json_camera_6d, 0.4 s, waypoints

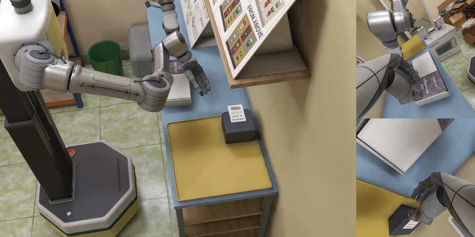R 97 -115 1719, 41 89 -21, 37 5 93, 30, tips 15 28 134, 25 74 136, 6 74 136, -11 74 131. L -34 -344 1880, 8 70 71, -22 -68 70, 23, tips 15 -31 134, 25 -70 136, 6 -70 135, -11 -71 131. Base. Camera 2170, -6 -64 -77
{"right": {"position": [0.097, -0.115, 1.719], "rotation": [-0.833, 0.462, 0.305, 0.368, 0.052, 0.928], "gripper": 0.030, "thumb": [0.015, 0.028, 0.134], "index": [0.025, 0.074, 0.136], "middle": [0.006, 0.074, 0.136], "ring": [-0.011, 0.074, 0.131]}, "left": {"position": [-0.034, -0.344, 1.880], "rotation": [-0.973, 0.210, -0.098, -0.218, -0.683, 0.697], "gripper": 0.023, "thumb": [0.015, -0.031, 0.134], "index": [0.025, -0.070, 0.136], "middle": [0.006, -0.070, 0.135], "ring": [-0.011, -0.071, 0.131]}, "base": [0.000, 0.000, 0.000]}

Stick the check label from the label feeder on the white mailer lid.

{"right": {"position": [0.163, -0.097, 1.721], "rotation": [-0.794, 0.560, -0.239, 0.077, 0.481, 0.873], "gripper": 0.030, "thumb": [0.015, 0.027, 0.134], "index": [0.025, 0.074, 0.135], "middle": [0.006, 0.074, 0.136], "ring": [-0.011, 0.075, 0.131]}, "left": {"position": [-0.034, -0.344, 1.880], "rotation": [-0.973, 0.210, -0.098, -0.217, -0.682, 0.698], "gripper": 0.022, "thumb": [0.015, -0.032, 0.134], "index": [0.025, -0.070, 0.136], "middle": [0.006, -0.070, 0.135], "ring": [-0.011, -0.071, 0.131]}, "base": [0.000, 0.000, 0.000]}
